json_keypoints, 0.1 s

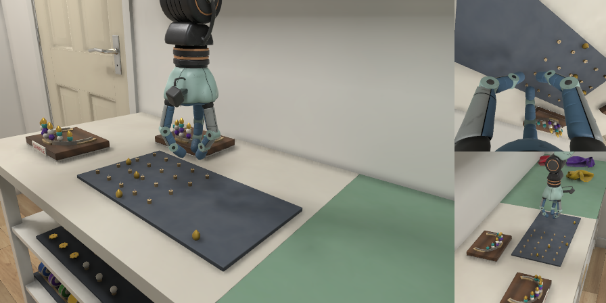R 441 -14 101, 2 1 -100, -1 100 1, 23, tips 0 -20 146, 17 10 146, -17 10 147. Base. Camera 57 -414 303, 72 60 -35, 65 -76 4
{"arm": {"points": [439.1, -14.6, 220.7, 441.3, -35.2, 100.5, 440.9, 7.8, 100.8], "thumb": [0.0, -19.5, 146.3], "index": [16.8, 9.8, 146.1], "middle": [-17.1, 9.6, 146.5]}, "base": [0.0, 0.0, 0.000]}

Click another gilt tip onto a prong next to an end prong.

{"arm": {"points": [401.6, -57.1, 211.7, 402.5, -78.6, 91.7, 402.5, -35.7, 91.7], "thumb": [0.0, -18.8, 146.6], "index": [17.0, 10.0, 146.2], "middle": [-17.2, 9.5, 146.5]}, "base": [-0.1, 0.2, 0.000]}
